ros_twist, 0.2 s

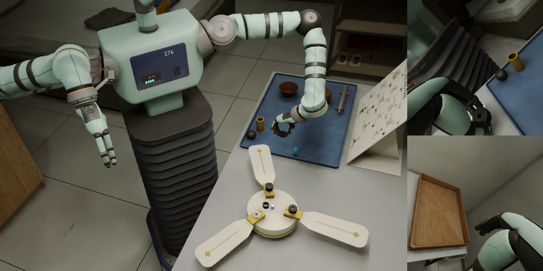R 470 -238 1337, 0 0 -100, 100 0 0, 81, tips 13 -10 103, 18 89 104, 3 90 105. L 244 376 942, -5 0 -100, 69 72 -4, 20, tips 13 -21 104, 17 -54 105, 3 -54 105. Base. Camera 1166 -214 1938, -71 21 -67, 37 92 -10

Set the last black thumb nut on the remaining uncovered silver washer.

right_twist: {linear: {x: -0.020, y: 0.014, z: 0.009}, angular: {x: -0.01, y: 0.00, z: 0.00}}
right_gripper: {position: 0.081}
right_thumb: {thumb_x: 0.000, thumb_y: 0.000, thumb_z: 0.000}
right_index: {index_x: 0.000, index_y: 0.000, index_z: 0.000}
right_middle: {middle_x: 0.000, middle_y: 0.000, middle_z: 0.000}
left_twist: {linear: {x: -0.014, y: 0.010, z: 0.000}, angular: {x: -0.01, y: -0.02, z: 0.00}}
left_gripper: {position: 0.005}
left_thumb: {thumb_x: 0.000, thumb_y: 0.000, thumb_z: 0.000}
left_index: {index_x: 0.000, index_y: 0.000, index_z: 0.000}
left_middle: {middle_x: 0.000, middle_y: 0.000, middle_z: 0.000}
cmd_vel: {linear: {x: 0.070, y: -0.064}, angular: {z: 0.01}}
